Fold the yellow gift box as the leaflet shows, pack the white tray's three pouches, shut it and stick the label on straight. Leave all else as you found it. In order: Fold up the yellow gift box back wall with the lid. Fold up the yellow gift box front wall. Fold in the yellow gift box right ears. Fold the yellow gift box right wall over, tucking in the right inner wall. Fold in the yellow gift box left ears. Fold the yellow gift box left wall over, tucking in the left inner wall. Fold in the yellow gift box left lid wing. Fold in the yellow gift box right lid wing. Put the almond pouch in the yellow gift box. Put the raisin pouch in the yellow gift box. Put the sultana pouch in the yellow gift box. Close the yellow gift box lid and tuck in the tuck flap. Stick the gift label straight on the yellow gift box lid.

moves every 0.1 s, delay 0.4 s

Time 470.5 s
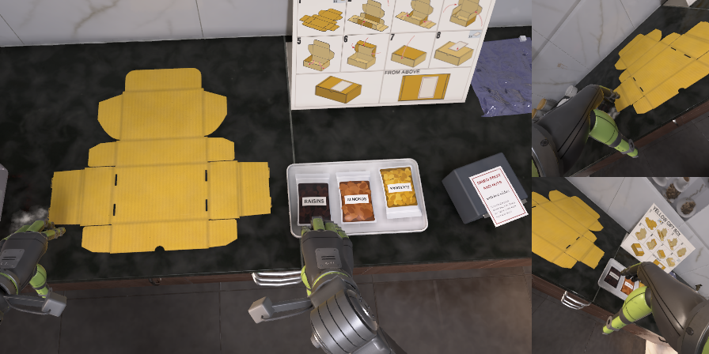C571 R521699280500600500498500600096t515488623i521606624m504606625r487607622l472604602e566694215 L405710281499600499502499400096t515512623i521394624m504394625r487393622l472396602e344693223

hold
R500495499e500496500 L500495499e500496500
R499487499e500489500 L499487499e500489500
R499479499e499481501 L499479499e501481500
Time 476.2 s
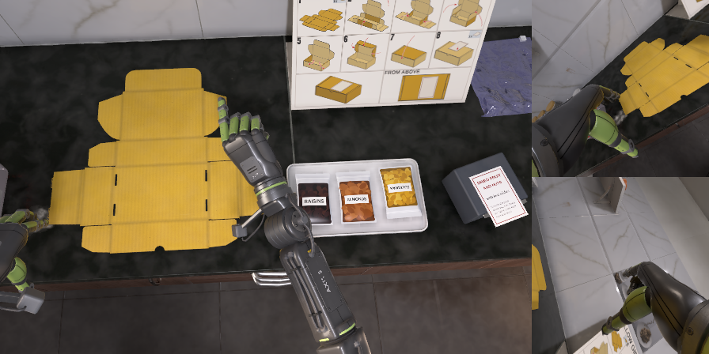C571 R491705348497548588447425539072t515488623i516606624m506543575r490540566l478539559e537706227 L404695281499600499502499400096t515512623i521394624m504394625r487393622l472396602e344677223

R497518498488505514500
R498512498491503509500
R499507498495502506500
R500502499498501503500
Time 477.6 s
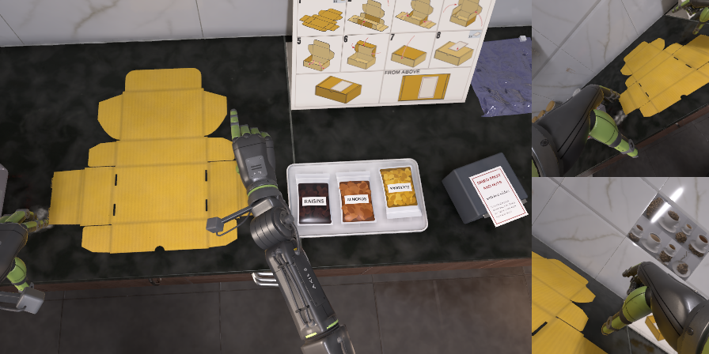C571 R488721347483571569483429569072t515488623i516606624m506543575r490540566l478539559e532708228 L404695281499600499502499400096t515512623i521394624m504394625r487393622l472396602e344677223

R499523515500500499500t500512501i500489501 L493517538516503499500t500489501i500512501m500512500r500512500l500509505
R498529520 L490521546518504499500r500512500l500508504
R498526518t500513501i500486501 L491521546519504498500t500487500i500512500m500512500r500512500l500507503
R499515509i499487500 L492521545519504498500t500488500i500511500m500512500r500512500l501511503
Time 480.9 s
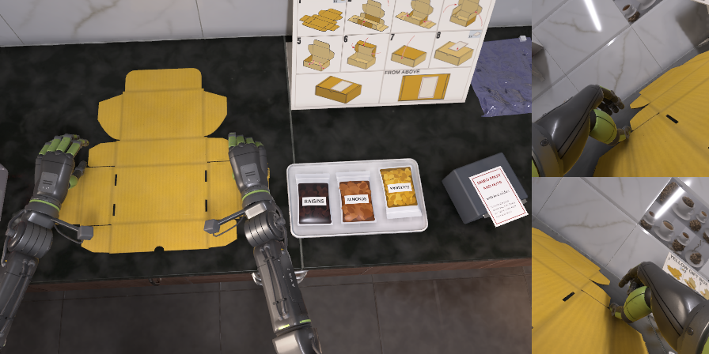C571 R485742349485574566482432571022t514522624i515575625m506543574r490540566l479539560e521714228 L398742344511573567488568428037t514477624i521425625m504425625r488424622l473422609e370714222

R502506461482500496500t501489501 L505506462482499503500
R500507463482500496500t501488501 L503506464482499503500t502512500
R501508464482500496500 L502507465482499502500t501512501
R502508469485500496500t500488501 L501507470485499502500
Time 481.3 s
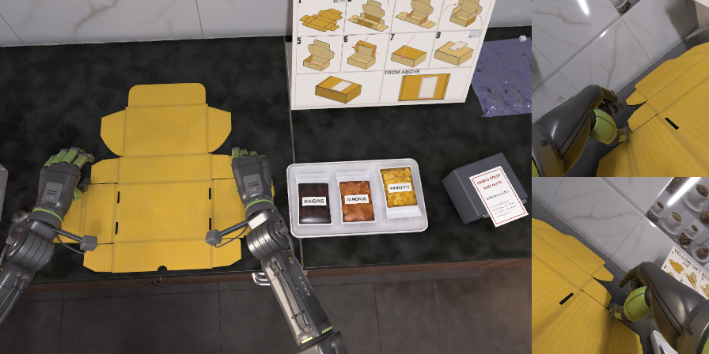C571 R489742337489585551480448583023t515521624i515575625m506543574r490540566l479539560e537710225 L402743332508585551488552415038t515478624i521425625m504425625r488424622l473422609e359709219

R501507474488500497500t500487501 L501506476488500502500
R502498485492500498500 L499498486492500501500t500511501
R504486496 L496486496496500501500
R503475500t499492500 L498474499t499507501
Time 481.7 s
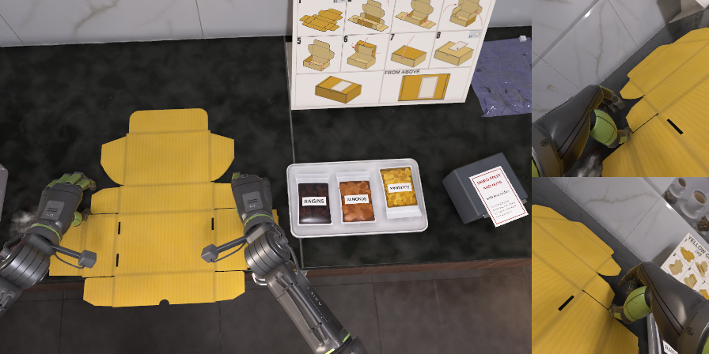C571 R489744320494596527479472594024t516521624i515575625m506543574r490540566l479539560e543707223 L403744316504596528488528405040t516480624i521425625m504425625r488424622l473422609e353704218

R499470497t499505499 L502469497t499496500
R498479495t499509499 L503479496t499492499e498490504
Rt500509499 Lt499491499
R500498499t500505500 L500498499
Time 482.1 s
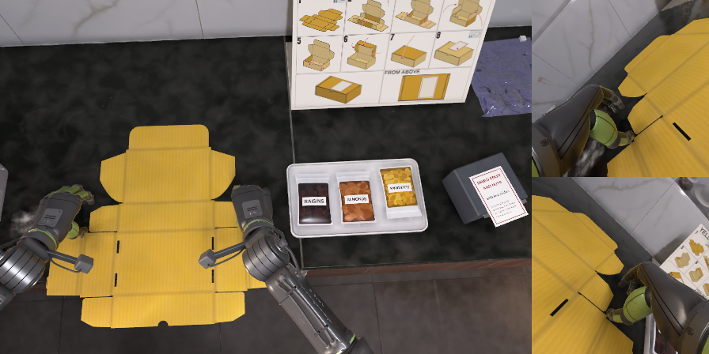C571 R491741317496598520478479595035t516509625i515575625m506543574r490540566l479539560e545703224 L403741313502598520488521403050t516490625i521425625m504425625r488424622l473422609e351701219

hold
hold
hold
L500498498
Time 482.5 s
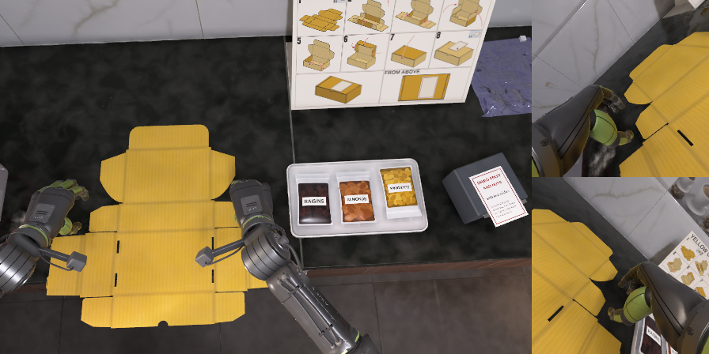C571 R490734316496598520478479595027t515517624i515575625m506543574r490540566l479539560e546702224 L403734312502598520488521403043t515483624i521425625m504425625r488424622l473422609e350698220

L500497498
hold
hold
hold
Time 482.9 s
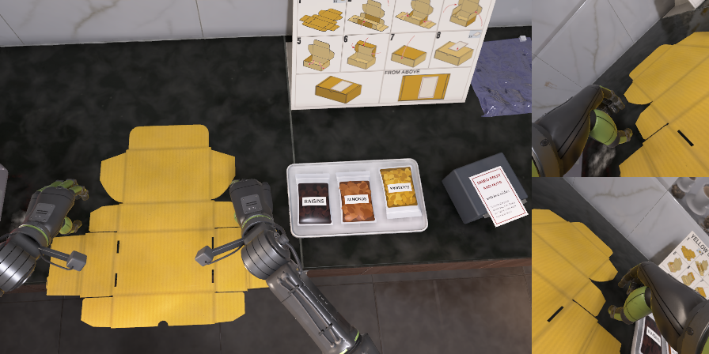C571 R490734316496598520478479595026t515518624i515575625m506543574r490540566l479539560e546702225 L403734312502598520488521403042t515482624i521425625m504425625r488424622l473422609e350698220

B500501497
B499504485
B497508469
B497510460
B497509465
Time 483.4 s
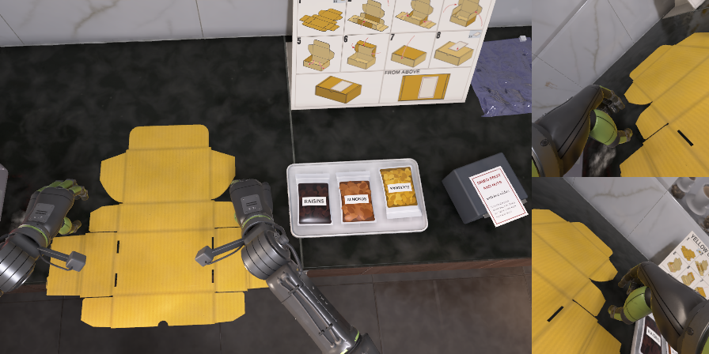C571 R490734316496598520478479595026t515518624i515575625m506543574r490540566l479539560e546702224 L403734312502598520488521403042t515482624i521425625m504425625r488424622l473422609e350698220

B498505481
hold
hold
hold
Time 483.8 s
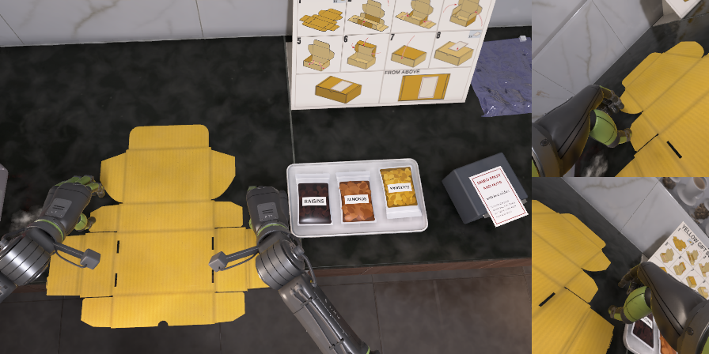C571 R503734310498598521488479597026t515518624i515575625m506543574r490540566l479539560e549702213 L416734314505598520478521405042t515482624i521425625m504425625r488424622l473422609e353698229

hold
hold
L499499498
hold
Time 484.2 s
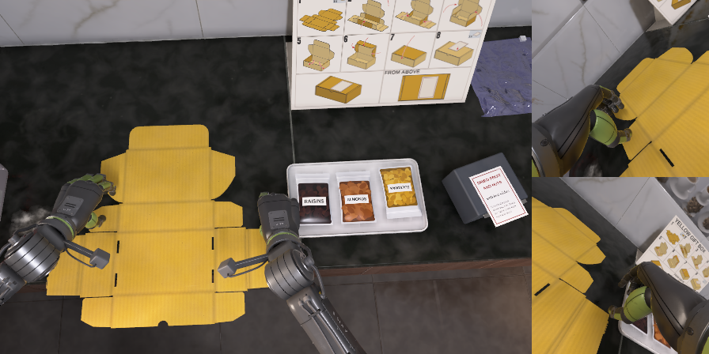C571 R504734310498598521489479597026t515518624i515575625m506543574r490540566l479539560e549702212 L417734315505598520477520405042t515482624i521425625m504425625r488424622l473422609e354698229

hold
R479500488499500500500t500496500i500504500 L494497497497497493500t500504500i500496500m500495500r500496500l500496500
R458500478498500500500t500484500i500516500 L488495495493495486500t500516500i500484500m500483500r500485500l500485499
R447500473498499499500t500475500i500524500 L484494494492494484500r500485500
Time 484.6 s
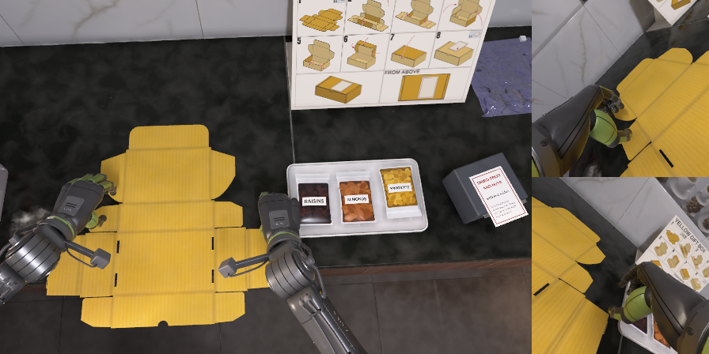C571 R504734310498598521489479597026t515518624i515575625m506543574r490540566l479539560e549702212 L417734315505598520477521405042t515482624i521425625m504425625r488424622l473422609e354698229

R448500473497499499500t500476499i500522499 L483494494492494484500
R449501473497500500500t500484498i500515498 L485494494492494484500m500497500l500497499
R451501474497500500500e475507511 L486494494492494484500
R452501474497500500500e472505512 L486495494492494484500r500499500
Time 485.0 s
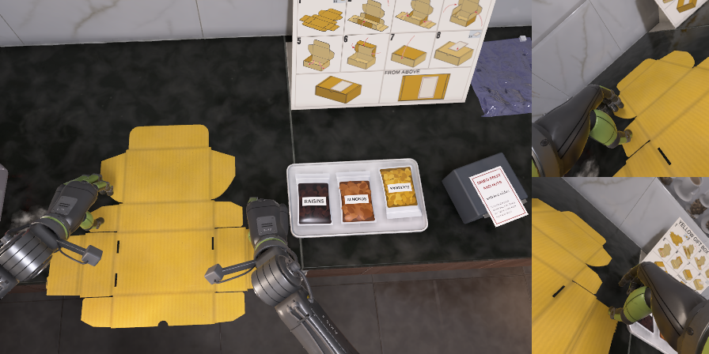C571 R492734304498598519489481598040t515509625i515585625m506543574r490540566l479539560e544705214 L414733313517598514484517403060t515490624i521415626m504415625r488415622l472412609e349698226

R451500475498500500500e469506512 L486495494492494484500
R450500474498499500500 L486495493492494484500
R452502475497499499500 L486496493492494484500
R460510478 L486495494492494484500
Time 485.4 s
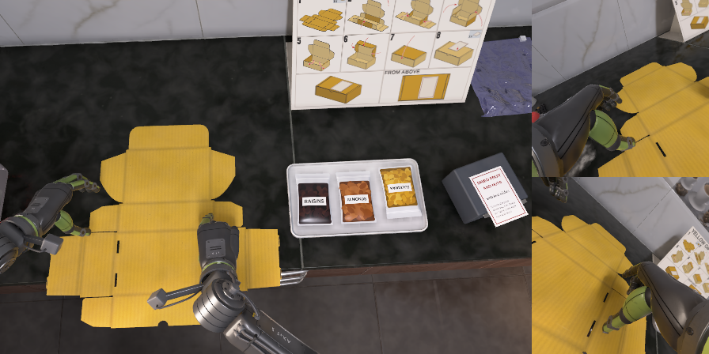C571 R467735291498599515489485598071t515488623i515606624m506543574r490540566l479539560e533708218 L408730310542591504498506400074t515498624i521409625m504408625r488409622l472406608e344699222

R470517483498500500500 L486496494492494484500
R484513490 L487496493492494484500
L488496493492494484500
L488496493492494484500
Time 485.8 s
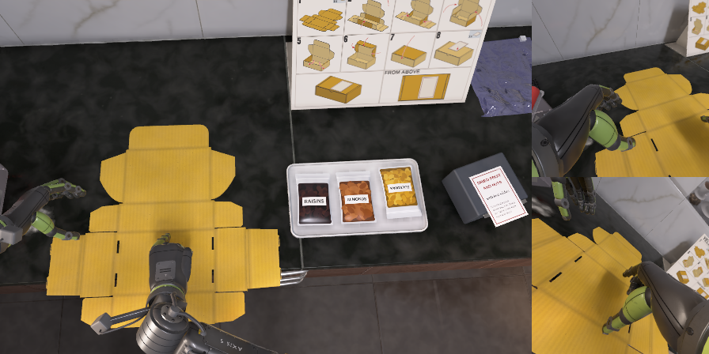C571 R448736282499599512488488599071t515488623i515606624m506543574r490540566l479539560e519712222 L403728308560580499506495400074t515498624i521409625m504409625r488408622l472406608e339699217

L488496494491494484500
L493499498489494487500
L498502502486494490500
L502502505484495491500e508497512
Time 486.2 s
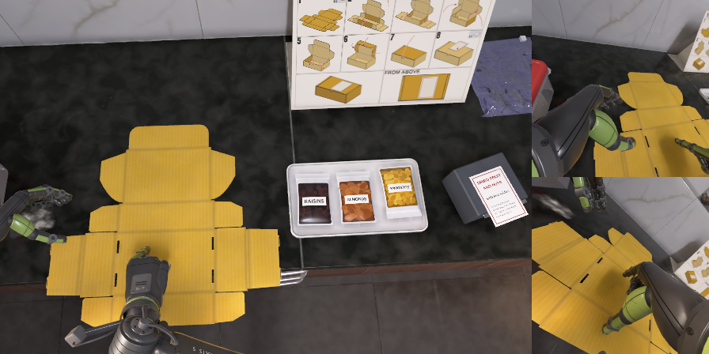C571 R442741279499599510488490599071t515488623i515606624m506543574r490540566l479539560e515714221 L398726305578563497512480403074t515498624i521409625m504409625r488408622l472406608e336701211

L503502506484495492500
L502502506484494492500
L503503505484495492500
L502502505484495492500
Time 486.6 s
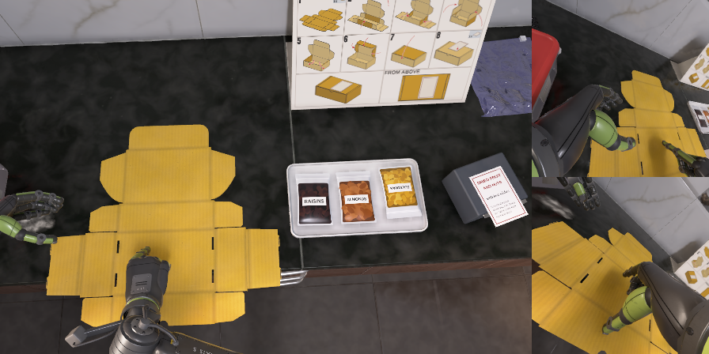C571 R442741279499599510488490599071t515488623i515606624m506543574r490540566l479539560e516714221 L395726305588546495516460410074t515498624i521409625m504409625r488408622l472406608e337701213

L503502505484494491500
L503503505485494492500
L502502505485495492500
L502502504484495492500
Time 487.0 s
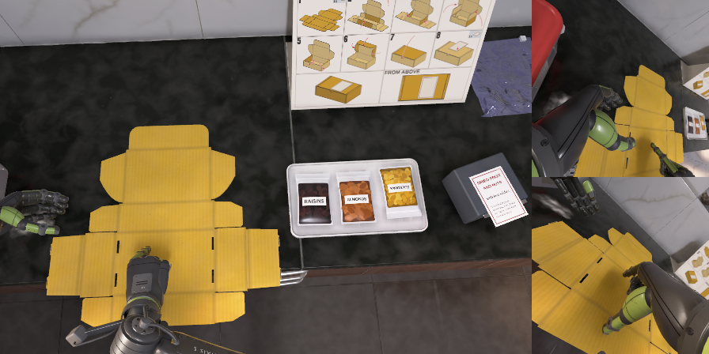C571 R442741279499599510488490599071t515488623i515606624m506543574r490540566l479539560e516714221 L396727309595531492516434426074t515498624i521409625m504409625r488408622l472406608e341701218

R501500499 L503502504485495492500
R501504499 L502501502491497495500
R501508498501500500500 L501499500
R502507497508500501500
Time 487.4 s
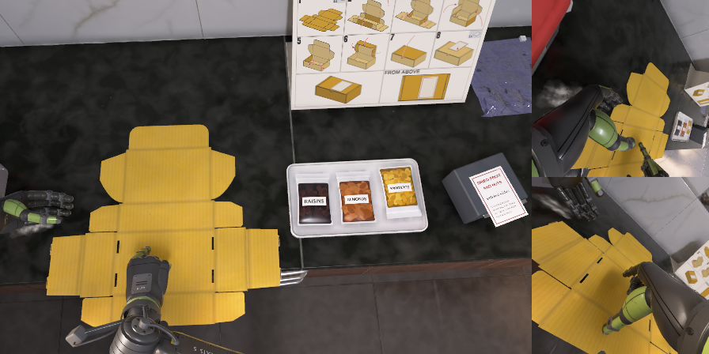C571 R442741279499599510488490599071t515488623i515606624m506543574r490540566l479539560e516714221 L397728311598517495511417445074t515498624i521409625m504409625r488408622l472406608e346700223

R502504495515500502500
R502503493518500503500
R501503494519500503500e511511487
R502504495518500502500
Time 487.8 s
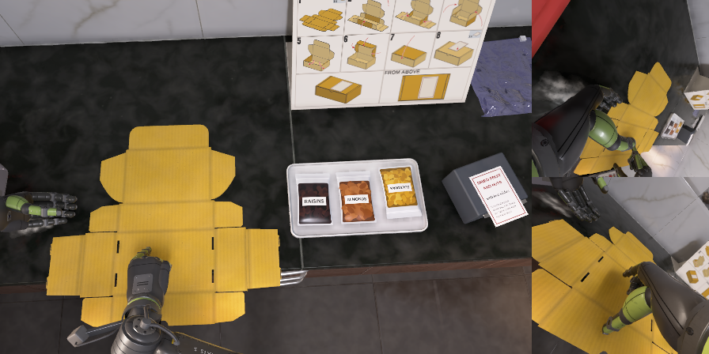C571 R442743279498599515488485598071t515488623i515606624m506543574r490540566l479539560e517716219 L397729312599512496509412453074t515498624i521409625m504409625r488408622l472406608e349700225

R502504495517500502500
R501503496516501502500
R501503496515500502500
R502502497510500501500
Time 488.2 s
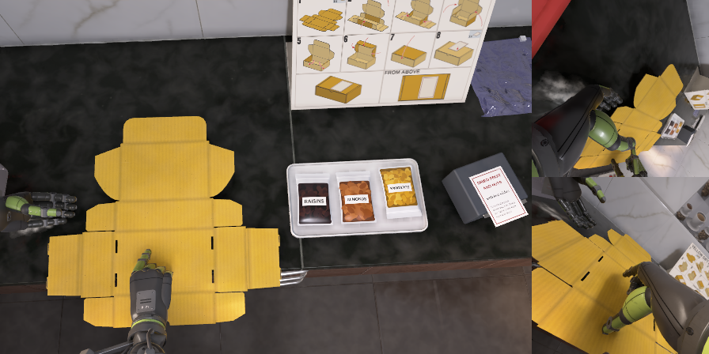C571 R443745277495591540488459591072t515488623i515606624m506543574r490540566l479539560e521721213 L397729312599512496509412452074t515498624i521409625m504409625r488408622l472406608e349700225

Rt501500500
hold
hold
R500499499
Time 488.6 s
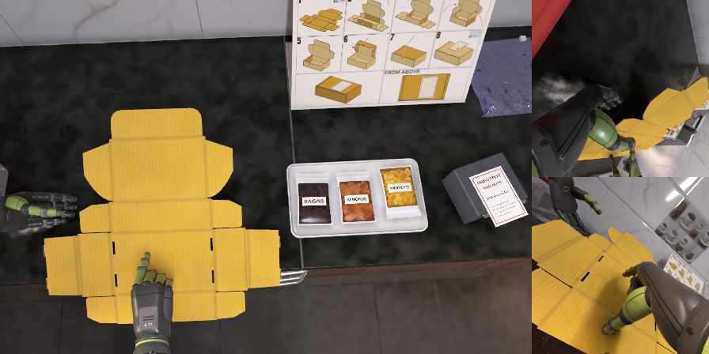C571 R443746277493581558490442581072t515488623i515606624m506543574r490540566l479539560e523725208 L397729312599512496509413452074t515498624i521409625m504409625r488408622l472406608e349700225

hold
L502499499
hold
Rt501501500
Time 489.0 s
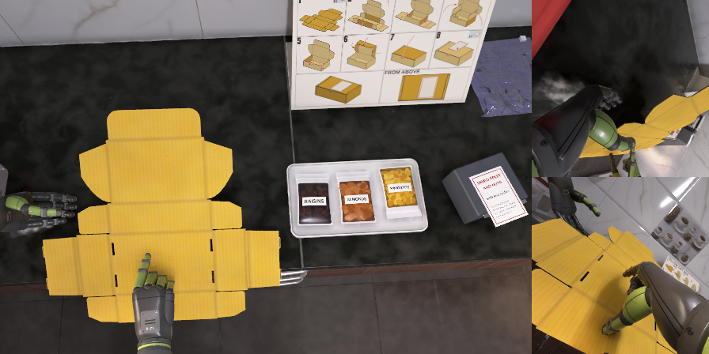C571 R443746277493581558490441580072t515487623i515606624m506543574r490540566l479539560e523725208 L397729312599512496509412452074t515498624i521409625m504409625r488408622l472406608e349700225

hold
L501498498
hold
hold
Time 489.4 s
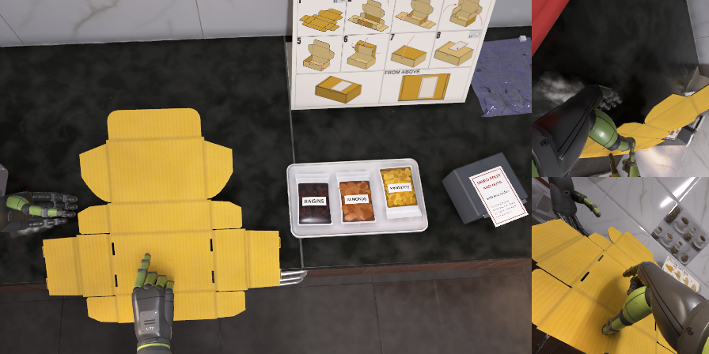C571 R443746277493581558490441580072t515487623i515606624m506543574r490540566l479539560e523725208 L397729312599512496509413452074t515498624i521409625m504409625r488408622l472406608e349700225

Rt501501500
hold
Rt501502500
Rt501502500
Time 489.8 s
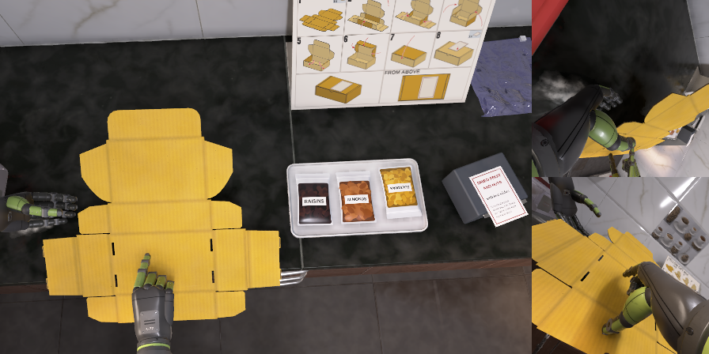C571 R443746277493581558490441580072t515488622i515606624m506543574r490540566l479539560e523725208 L397729312599512496509413452074t515498624i521409625m504409625r488408622l472406608e349700225

Rt501504501 L510499500
Rt500504501 L532500502498502499500
L550501504496504497500
Rt500503501 L558501505496504497500
R502499500498500500500 L548501503498503498500t500496500i500502500m500501500r500502500l500502501
R501498500492500500500 L526500500503502500500t500492500i500504500m500502500
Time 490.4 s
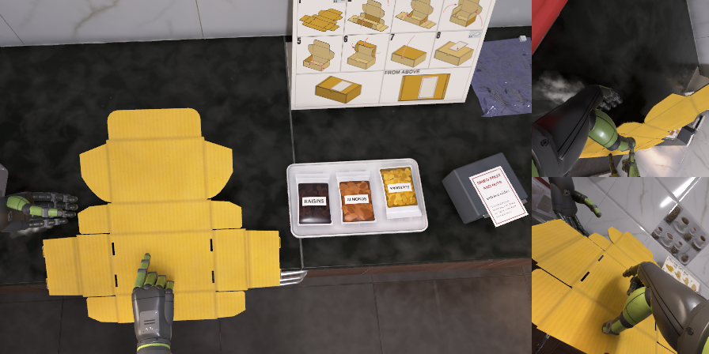C571 R443746277493581558490441580070t516490623i515606624m506543574r490540566l479539560e523725208 L400729313599512496509412453074t515498624i521409625m504409625r488408622l472406608e351701226

R499497500487500499500e497490512 L508499498507501502500t500497500i500502500m500501500r500504500l500504501
R498497500486499498500t499500500 L500499496508501503500t500490500i500506500m500504500
R499497500486499498500 L501500496508501503500t500499500i500501500m500501500r500504500l500503501
R500497500485500498500t500499499 L502500497508501502500t500493500i500504500m500502500e494501496
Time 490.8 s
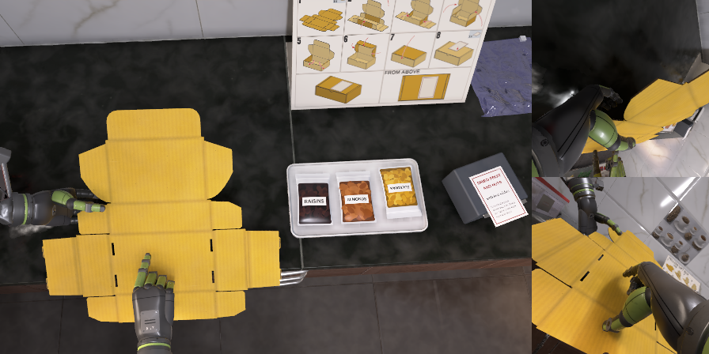C571 R443746277493584554490446584067t516493624i515606624m506543574r490540566l479539560e523725209 L422730314599508490503411455069t515495624i521411625m504409625r488409622l472408608e362703232

R501497501485500498500 L503499497508501502500t500489499i500507500m500504500r500504500l500504500
R501497501485500498500t500496500 L502499497508501503500t501482498i500511500m500506500
R501498500486500498500 L502499496507501503500t500504500i500501500m500504500l500500499
R502501501487500498500t500496500i501500500 Li500497500m500502500l500499500
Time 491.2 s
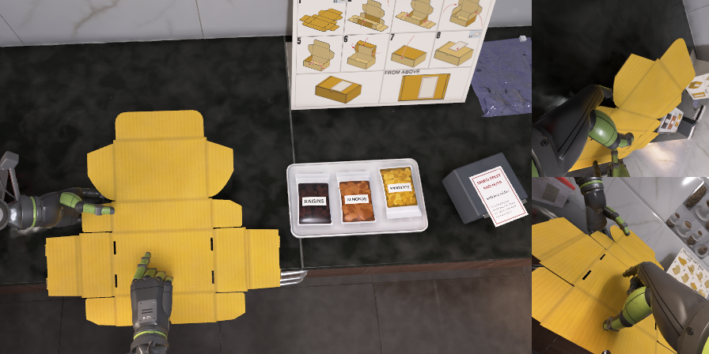C571 R443746277495593537488463592066t515493624i515606624m506543574r490540566l479539560e520720214 L422731313599513490505416446061t515489624i521414625m504412625r488413622l472411609e359704229

R504505503486500498500 L501498498501500500500i500496500
R505507504486500498500 Li500499500l500501500
R506510504486500498500i501497501
R507513504485500498500 Li501504500l500501500
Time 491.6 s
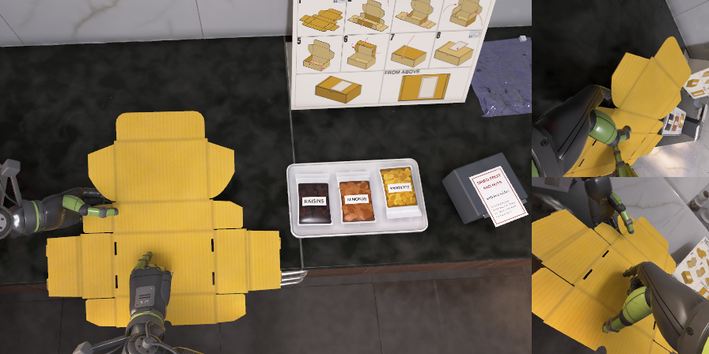C571 R443745277498599514488486598072t515489623i515607623m506543574r490540566l479539560e517717218 L423731313598518490507423437053t515484624i521417625m504417625r488416622l472413609e357705228

R507514503486501498500 L501497500503500500500i501505500
R506513501490501498500i500495502 L501496496511501502500i501505500m500504499
Ri499495502 L501497491517501503500i500505500r500503500
Ri499494502 L502498490519501503500m500505499r500503500
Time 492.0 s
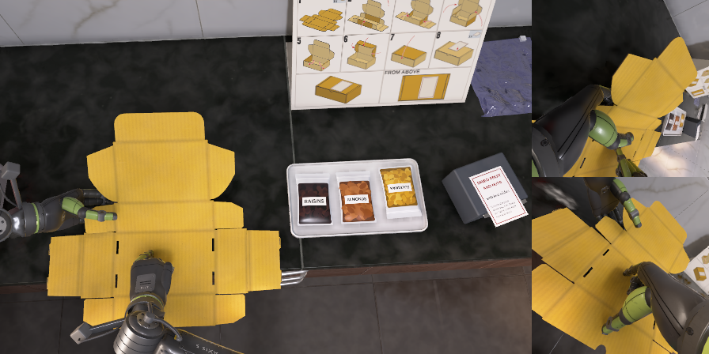C571 R444746278499600497486503599073t515488623i516609622m506543574r490540566l479539560e514714221 L423732312598517490507423437060t515489624i521413625m504414626r487414622l472414609e357705228

L502498490518501503500i500505500r500503500
Ri499494502 L502498488518502503500i500505500m500504500
Ri499494502 L502498487518503503500r500500499
Ri499493502 L502498486519503503500i500505500r500499500l501500500
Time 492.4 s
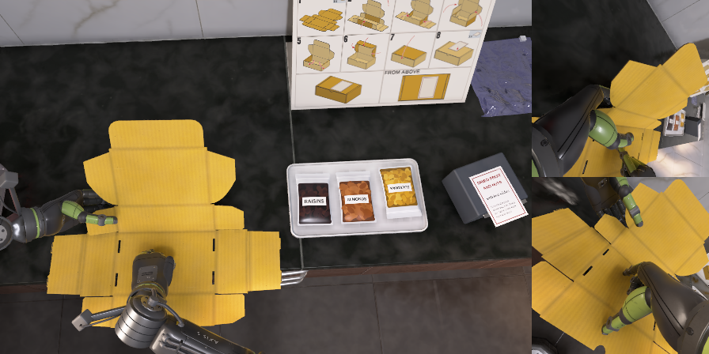C571 R444745278499600493486507599073t515488623i516608623m506543574r490540566l479539560e514713222 L423731310597521492508435424059t515489624i521415625m504415625r487416622l472415609e353708222

L502498486519502503500
L502499486518502503500
Ri499493502 L501501486518503504500
L501502486518504504500i500503500
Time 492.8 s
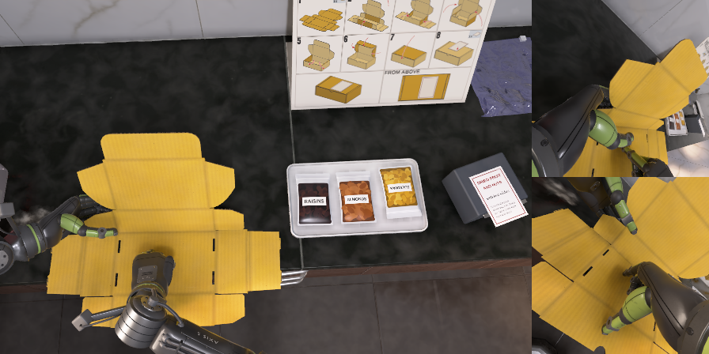C571 R444745278499600493486506599073t515488623i516607623m506543574r490540566l479539560e514713222 L423730305596528496507462408057t515489624i521417625m504418625r487417621l472415609e348712215

Ri499491502 L502503486517504504500m501501500
L502504486518503505500l499500500
Ri499489503 L502505486518504505500
Ri499488503 L501507487517505504500i500502500
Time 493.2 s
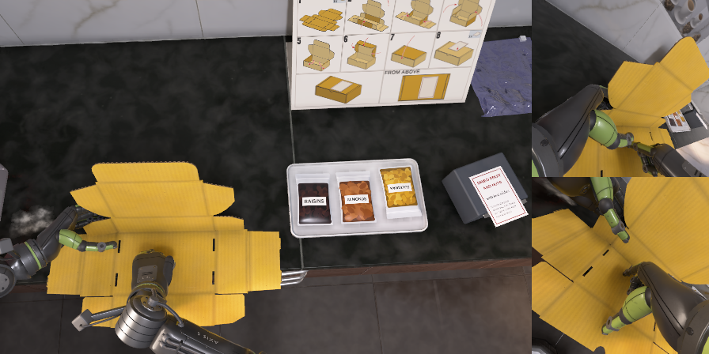C571 R444745278499600493486506599073t515488623i516607623m506543574r490540566l479539560e514713222 L423730300595533501505489401056t515489624i521418625m504418625r487416622l473415609e345716208

Ri499486504 L501509487517505504500m500501500
Ri499484504 L501510487517505504500m499500500
Ri498484504 L501510487517505504500
L501510487517505504500
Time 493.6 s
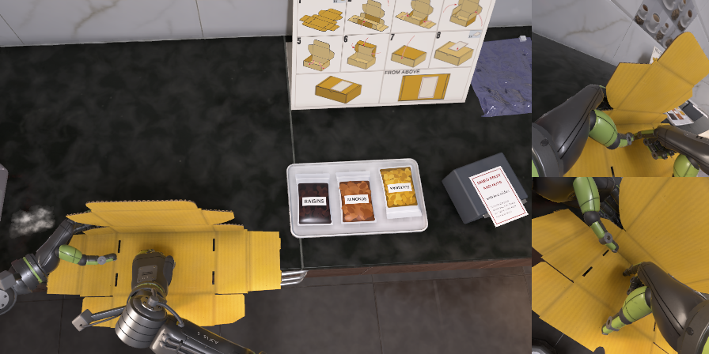C571 R444745278499600494486506599073t515488623i516607623m506543574r490540566l479539560e514713222 L423732295593537505500513401056t515489624i521418625m505418625r487416622l472415609e346722201

L501509489515505503500
L501507493510504502500
L502504503503503503500
L504504522497503507500i499502500m500501499
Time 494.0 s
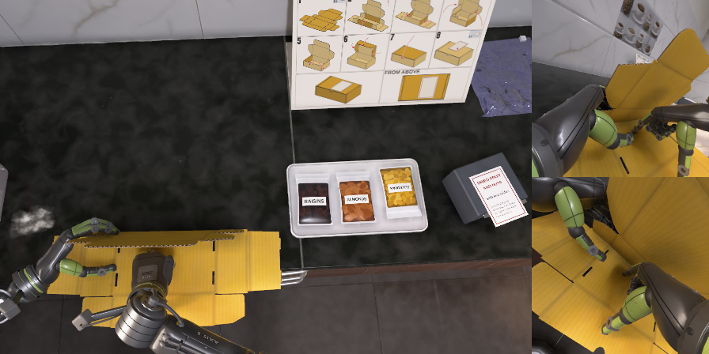C571 R444745279499600494486506599072t515488623i516606623m506543574r490540566l479539560e514713222 L423735290591541509492539408057t515489624i521417625m504417626r487416622l472415609e353731193

L505503532495503509500
L503501521m500499500
hold
L501499499500500501500
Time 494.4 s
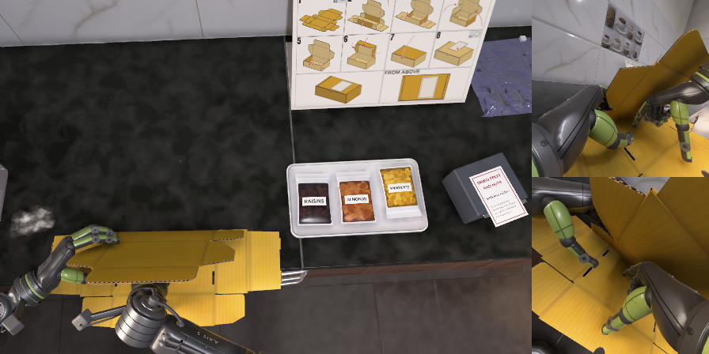C571 R444745279499600494486506599072t515488623i515606623m506543574r490540566l479539560e514713222 L423738292589545508483547413056t515489624i521418625m504418625r487416622l472415609e357732197

L501499499i501501500
hold
Li501500500
hold
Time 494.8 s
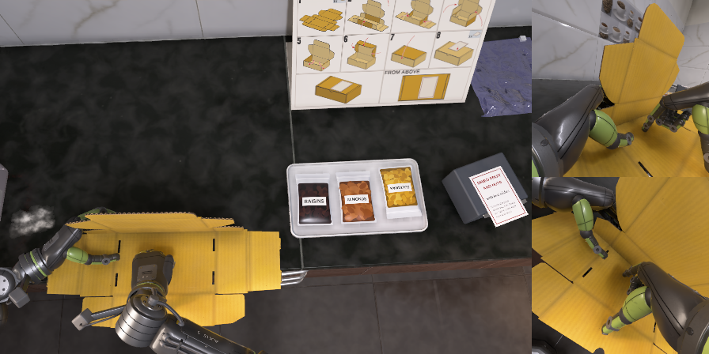C571 R443745279499600494486506599072t515488623i515605624m506543574r490540566l479539560e514713222 L423738297587550505480544412056t515489624i520418625m504417625r487416622l472415609e357729203

hold
L501499500500500500500
hold
L501500500
L501506502500501500500i500499500
L501513504500502500500
L505517503
R506513496494502497500 L509517500e508504502
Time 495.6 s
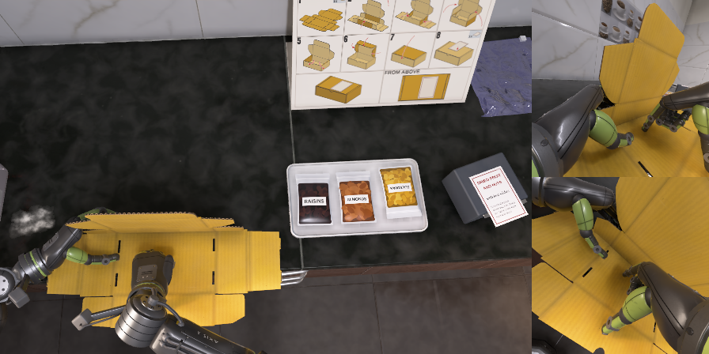C571 R443745279499600494486506599072t515488623i515605624m506543574r490540566l479539560e514713222 L423738297586550505480544412057t515489624i521418625m504417625r487416622l472415609e357729203

R505501489500500498500e506499500 L508514498
R504487481506497499500e513500497 L506510498t493505500i500502500
R501481474512496501500e515505493 Lt489507501
R499486468515496503500i501507499 Lt487508501
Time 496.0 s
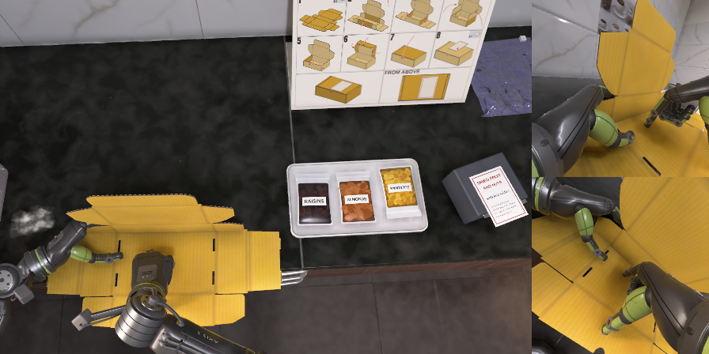C571 R443745279499600494486506599072t515488623i515606623m506543574r490540566l479539560e514713222 L424743298587549504479544413054t521485624i521416625m504417625r487416622l472415609e361730205

R497499460515497503500i501513497 Lt485508500
R497507455516497504500i501512497 Lt484510500
R497511453517497504500i501506498 Lt483511499
R498512453516498504500e511520472 Lt481511499i501502500
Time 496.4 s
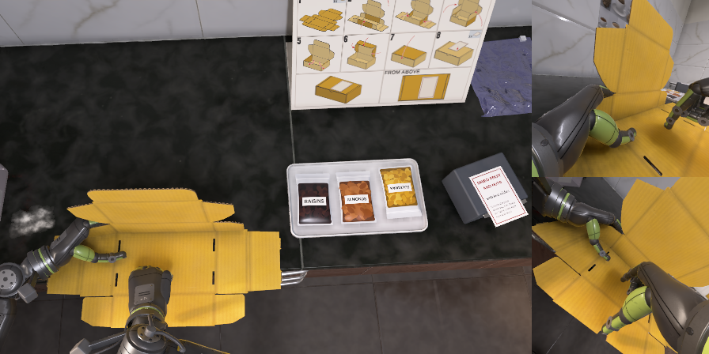C571 R444740269498599511480489597066t515488623i514593627m506543574r490540566l479539560e521715218 L425744299587549503479544413052t523484624i521417625m504417625r487416622l472415609e361730205

R497512453516498504500e509519472 Lt480512498
R497513456516498504500e507519471 Lt479513498
R498520470514498504500e507515474 Lt478514497
R500526486511499503500e507510480 Lt477515497
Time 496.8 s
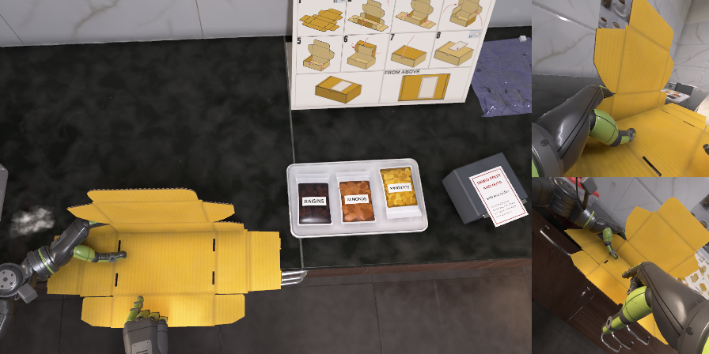C571 R442744250492593535478464591070t515488623i515602625m506543574r490540566l479539560e527725207 L425744299587549503479543412052t522484624i521417625m504417625r487416622l472415609e361729205

R501531494509500502500e505507484 Lt476515497
R500530498508500503500e502506487 Lt476516497
R500523511507500502500e501502496 Lt475516496
R501514524505500501500e499498505 Lt474517496
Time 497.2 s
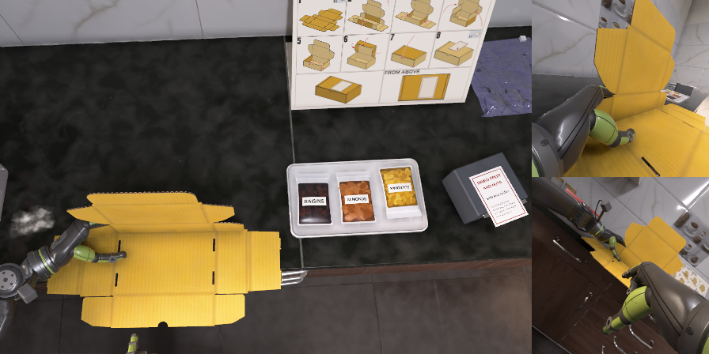C571 R441751237486583553478445580070t515488623i515602625m506543574r490540566l479539560e530731196 L425743299587549503479543412053t520485624i521417625m504417625r487416622l472415609e361730205

R500505520502500501500
R500501508 Lt489508500i500502500m500501500r500506500l500506500
Lt495499500i500504500m500502500
Lt496493500i500506500m500503500
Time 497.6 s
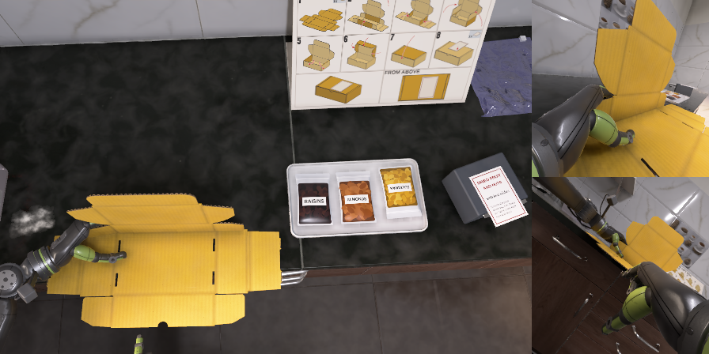C571 R440762243484577562480436574070t515488623i515602625m506543574r490540566l479539560e530732194 L425743299588548503479543412054t518486624i521418625m504417625r487416622l472415609e361729205

Lt495495500
Lt494497500i500507500m500504500r500504500l500504500
R502500501 Li500507500m500505500r500506500l500506500
R502501501 L503506498t493502500r500506500
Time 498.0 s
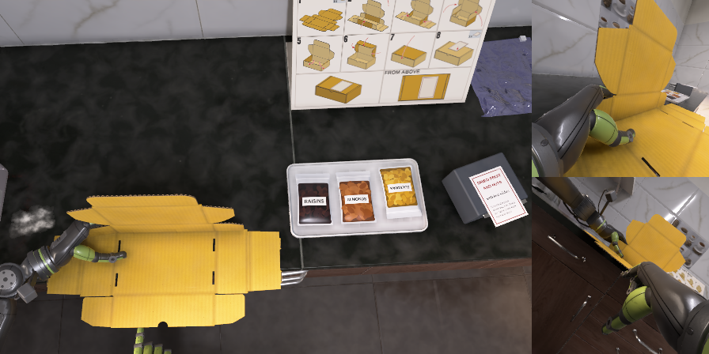C571 R440762243483577562480436574070t515488623i515602625m506543574r490540566l479539560e530732194 L425744298587549503479543412049t522482624i521418625m504419625r487422622l472420609e361730205

Lt493503500i500505500m500502500
Lt493504500
Lt493505500m500499500
Li500503499
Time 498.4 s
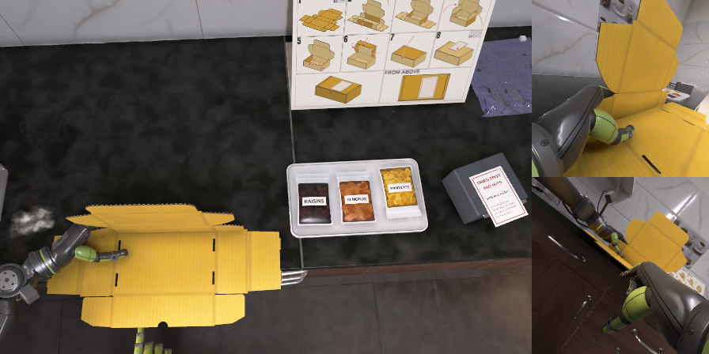C571 R440762244483577562480436574070t515488623i515602625m506543574r490540566l479539560e530732194 L425744299587549504479544413041t522478624i521421626m504424625r487427622l472424609e361730205

R500494501 L503507498501500501500t493505501
R500482502498500500500 L503509498504500501500
R500471505494500499500e500492513 L503510498505501501500t492505501i500503500
R501466508490500497500e498489520
R501465513487500496500i500507498e495486524 Lt491507501
R500464520485500496500i500512496e491482529
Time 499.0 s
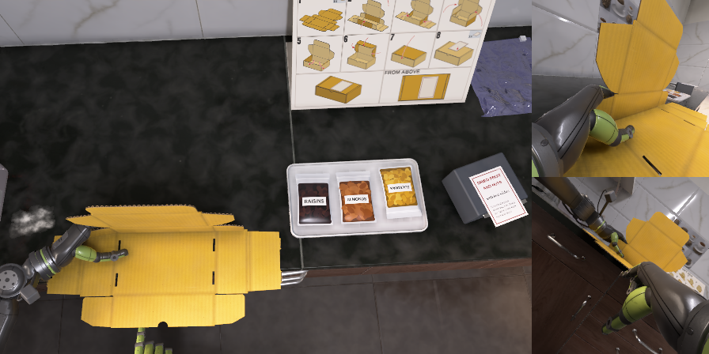C571 R440759244483578561480437575070t515488623i515602625m506543574r490540566l479539560e530731195 L425744299587549505479547414041t524479624i521421625m504423625r487429622l473426609e362730204

R499468527484500496500i500514495
R499477532485500496500i500514495
R500485533487500496500i501515494
R500495532489500497500i501516494 L502508498500500501500
